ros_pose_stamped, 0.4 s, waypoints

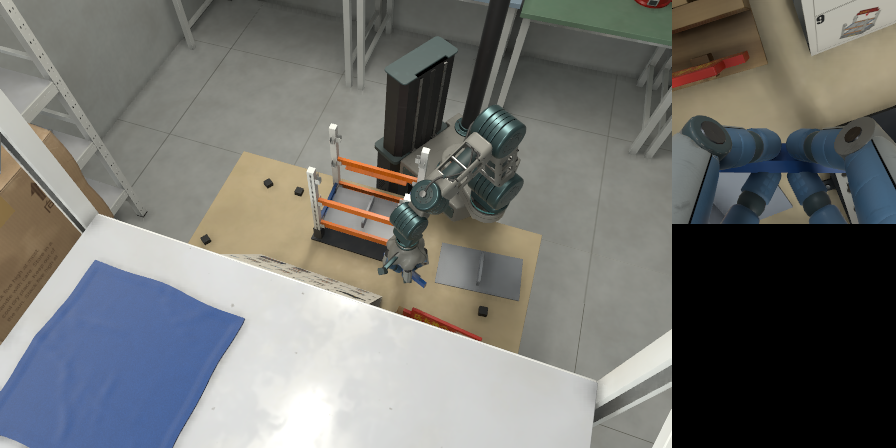R 200 -374 178, 0 5 -100, -79 61 3, 14, tips 0 -16 157, 16 0 157, 0 17 157, -17 0 157. Base. Camera 629 -901 1481, -43 31 -85, 63 78 -4
pose: {position: {x: 0.2000, y: -0.3739, z: 0.1777}, orientation: {x: -0.443, y: 0.896, z: 0.022, w: 0.010}}
gripper: {position: 0.0142}
thumb: {thumb_x: 0.0000, thumb_y: -0.0163, thumb_z: 0.1565}
index: {index_x: 0.0158, index_y: 0.0000, index_z: 0.1571}
middle: {middle_x: 0.0000, middle_y: 0.0170, middle_z: 0.1569}
ring: {ring_x: -0.0166, ring_y: 0.0000, ring_z: 0.1570}
base: {forward: 0.0000, left: 0.0000, turn_left: 0.000}

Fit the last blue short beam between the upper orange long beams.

pose: {position: {x: 0.1141, y: -0.3983, z: 0.2524}, orientation: {x: -0.303, y: 0.953, z: 0.020, w: 0.011}}
gripper: {position: 0.0000}
thumb: {thumb_x: 0.0000, thumb_y: -0.0043, thumb_z: 0.1506}
index: {index_x: -0.0036, index_y: 0.0000, index_z: 0.1460}
middle: {middle_x: 0.0000, middle_y: -0.0021, middle_z: 0.1458}
ring: {ring_x: 0.0031, ring_y: 0.0000, ring_z: 0.1457}
base: {forward: 0.0002, left: 0.0000, turn_left: 0.000}
